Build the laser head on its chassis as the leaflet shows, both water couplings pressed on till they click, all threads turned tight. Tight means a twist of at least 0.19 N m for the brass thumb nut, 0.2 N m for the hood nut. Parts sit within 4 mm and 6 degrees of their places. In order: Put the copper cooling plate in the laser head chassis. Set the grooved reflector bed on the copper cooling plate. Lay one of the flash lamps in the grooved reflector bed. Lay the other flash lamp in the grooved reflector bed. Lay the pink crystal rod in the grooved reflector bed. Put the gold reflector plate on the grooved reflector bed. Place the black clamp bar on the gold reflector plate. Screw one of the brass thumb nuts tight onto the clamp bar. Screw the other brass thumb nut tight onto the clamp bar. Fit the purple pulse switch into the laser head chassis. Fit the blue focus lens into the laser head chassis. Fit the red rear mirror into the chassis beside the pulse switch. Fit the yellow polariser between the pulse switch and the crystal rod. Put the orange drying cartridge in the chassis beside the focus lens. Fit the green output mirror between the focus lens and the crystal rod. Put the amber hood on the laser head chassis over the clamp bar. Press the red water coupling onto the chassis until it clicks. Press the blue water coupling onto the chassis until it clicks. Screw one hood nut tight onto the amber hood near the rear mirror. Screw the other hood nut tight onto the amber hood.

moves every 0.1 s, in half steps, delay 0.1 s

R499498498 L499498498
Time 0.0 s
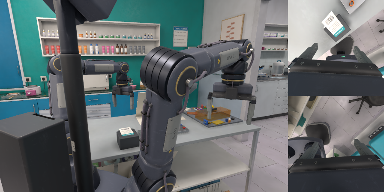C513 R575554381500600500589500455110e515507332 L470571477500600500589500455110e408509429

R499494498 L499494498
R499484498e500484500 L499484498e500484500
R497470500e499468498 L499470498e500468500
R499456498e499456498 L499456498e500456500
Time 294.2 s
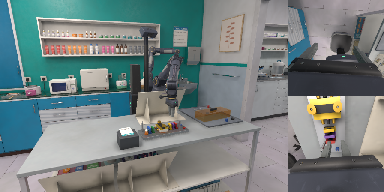C513 R557607538500600499465501594028e571505602 L605540771500600500527500404110e528478785

R598488556
R595490556
R597488555500498500500
R595488553
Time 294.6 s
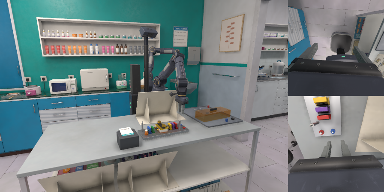C513 R578605549500600499465501594028e577499612 L605541771500600500527500404110e528478785

R597488555
R595488556
R597488557
R597488557
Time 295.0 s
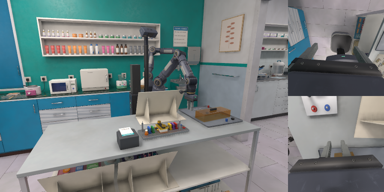C513 R598602560500600499464501593028e582496620 L605541771500600500527500404110e528478785

R595488556
R597488555500498500500
R598488556
R597490555
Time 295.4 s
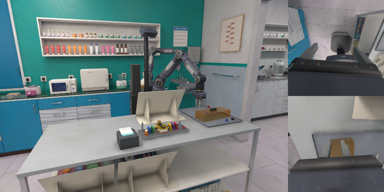C513 R619600571500600499463501593028e588496627 L605541771500600500527500404110e528478785

R595488556
R598488556
R597490557
R592494554500498500500
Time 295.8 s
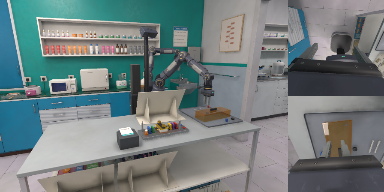C513 R639598583499600499463500593028e596499634 L605541771500600500527500404110e528478785

R586508549
R572524541
R545538526
R517538510
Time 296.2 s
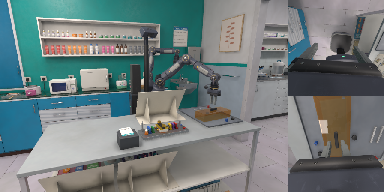C513 R653602590499600499463500593028e602504637 L605541771500600500527500404110e527478785

R500526503
hold
hold
hold
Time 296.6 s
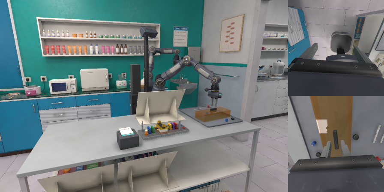C513 R654606591499600499463500593028e605507637 L605541771500600500527500404110e527478785

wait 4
R499508502501498498496
R499520502
R499530502
R500532500
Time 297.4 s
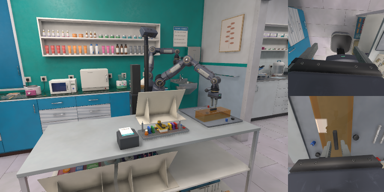C513 R655609591500600500462500592028e606509636 L605540771500600500527500404110e527478785

R497526500
R497520500
hold
R499502502
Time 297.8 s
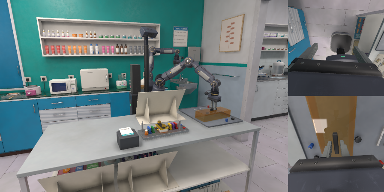C513 R655615591500600500462500592024e608512635 L605540771500600500527500404110e527478785

hold
R499498502500498500483
hold
R497498500500500500500
hold
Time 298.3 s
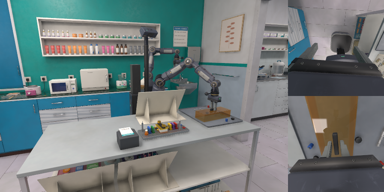C513 R655615591500600500461500592024e608512635 L605541771500600500527500404110e527478785

hold
hold
hold
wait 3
R497472500
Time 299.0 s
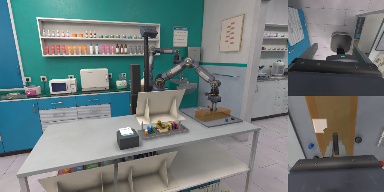C513 R655615591500600500461500592014e608512635 L605541771500600500527500404110e527478785

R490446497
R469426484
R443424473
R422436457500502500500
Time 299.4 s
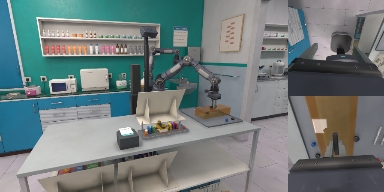C513 R651605589500600500461500592014e601504635 L605540771500600500527500404110e527478785

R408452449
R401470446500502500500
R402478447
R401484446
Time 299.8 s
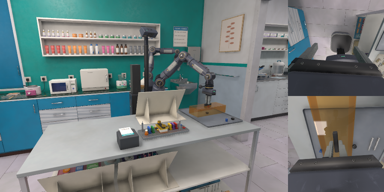C513 R635597580500600500462500593016e593497632 L605540771500600500527500404110e527478785

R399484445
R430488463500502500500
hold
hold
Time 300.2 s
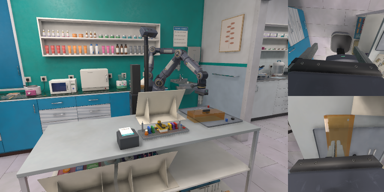C513 R617594569501600500463500593005e585493628 L605540771500600500527500404110e528478785

R500498503
R505500506500502500524
R522504514
R545510526499504502500
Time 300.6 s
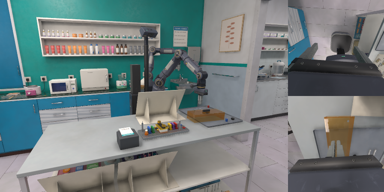C513 R617594570500600500464500593005e586494628 L605540771500600500527500404110e528478785

R565514536496506505500
R566522539496506505500
R558528533496506502500
R539534524497506500500
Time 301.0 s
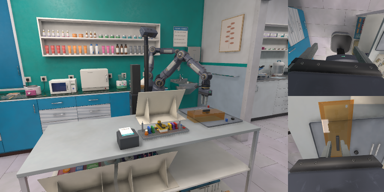C513 R630598577497600498467501594029e594498632 L605541771500600500527500404110e528478785

R518532513
R504526505
R497512500500500500500
hold
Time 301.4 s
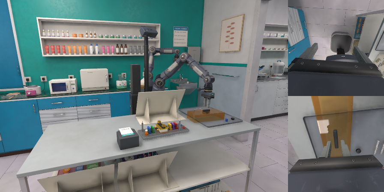C513 R634605579497600497469502595029e597501632 L605540771500600500527500404110e527478785

hold
R499508502500500500496
R499522502
R499530502
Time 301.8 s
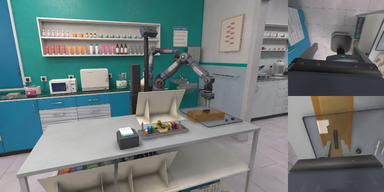C513 R634606579497600497469501595029e599503632 L605540771500600500527500404110e528478785

R497530500
R497526500
R497520500
R499510502
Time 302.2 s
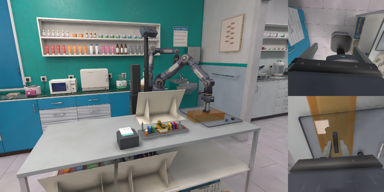C513 R634612579497600497469501595025e601506631 L605541771500600500527500404110e528478785

hold
hold
R497496500499500502483
hold
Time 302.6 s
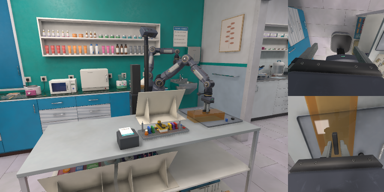C513 R634613579497600497469501595025e601506631 L605541771500600500527500404110e528478785

hold
hold
hold
hold
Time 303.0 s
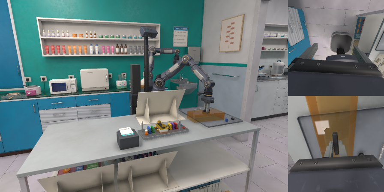C513 R634613579496600497469502595014e601506631 L605540771500600500527500404110e528478785

hold
hold
R496474502
R491448498500500497500
R469426484
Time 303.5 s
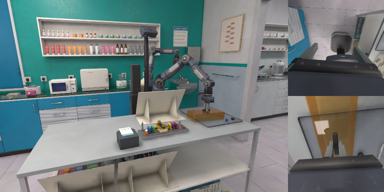C513 R634609579496600497469502595014e599503632 L605541771500600500527500404110e528478785

R444422471
R422434457
R411454451
R402468447500500500500
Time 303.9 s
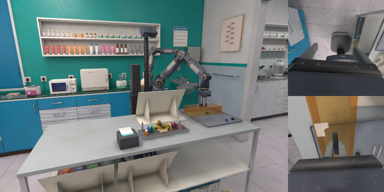C513 R620596570497600497469502595014e589495629 L605540771500600500527500404110e528478785

R402476447501498498500
R401478446
R402478447
R399478447
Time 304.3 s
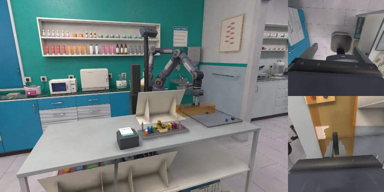C513 R600592559498600498468501595014e580493624 L605540771500600500527500404110e528478785

R402478447500500500500
R401480446
R401478446500500500500
R399478445
